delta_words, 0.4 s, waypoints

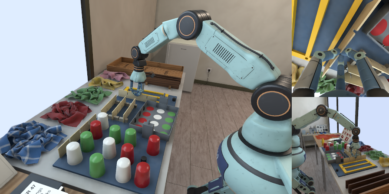R -16 471 918, 0 100 0, -26 0 -97, 0, tips 0 -8 146, 5 5 146, -5 5 145. Base. Camera 1331, 4 47 88, 100 -8 0

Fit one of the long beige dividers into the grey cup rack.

R right 14 up 88 near 21 cw 10 open 41t500530478i467478465m532479468 B500500500
